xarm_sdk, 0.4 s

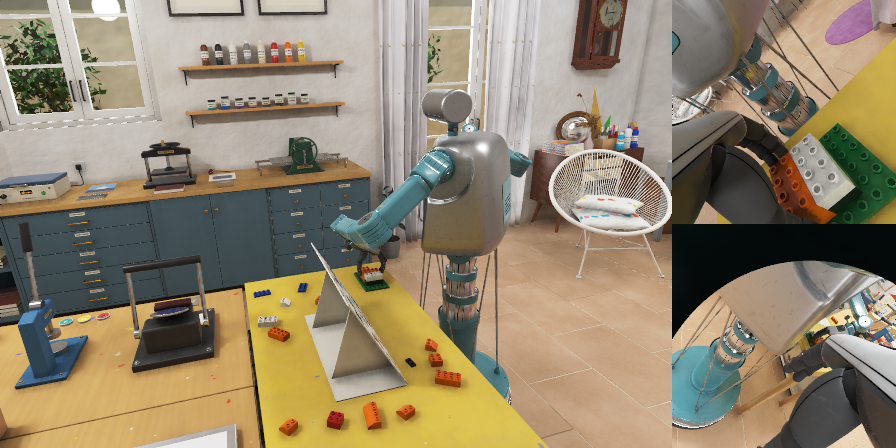R 102 -398 291, 1 0 -100, 0 100 0, 96, tips 15 -12 123, 21 106 124, 4 106 125. L 288 252 43, 0 0 -100, 73 69 0, 71, tips 16 -3 124, 21 -89 125, 4 -89 125. Base. Camera -359 1590 756, 48 -81 -33, -87 -50 -5
right.set_servo_cartesian([102.3, -398.4, 290.6, -180.0, 0.3, -180.0])
right.set_gripper_position(850)
right.move_thumb(15.1, -12.0, 123.1)
right.move_index(21.2, 105.7, 124.2)
right.move_middle(4.1, 106.2, 125.3)
left.set_servo_cartesian([288.2, 252.2, 43.1, -180.0, 0.0, 133.3])
left.set_gripper_position(629)
left.move_thumb(15.6, -3.1, 124.2)
left.move_index(20.7, -89.1, 124.9)
left.move_middle(3.6, -89.3, 124.6)
base.move(0.0, 0.0, 0.0)

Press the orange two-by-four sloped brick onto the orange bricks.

right.set_servo_cartesian([102.3, -398.4, 290.5, -180.0, 0.3, -180.0])
right.move_thumb(15.0, -11.9, 123.1)
right.move_index(21.2, 105.6, 124.3)
left.set_servo_cartesian([284.1, 262.5, 86.4, -180.0, 0.0, 133.3])
left.set_gripper_position(672)
left.move_thumb(15.6, -1.6, 124.2)
left.move_index(20.7, -91.5, 124.9)
left.move_middle(3.6, -91.8, 124.6)
base.move(0.1, 0.1, 0.0)
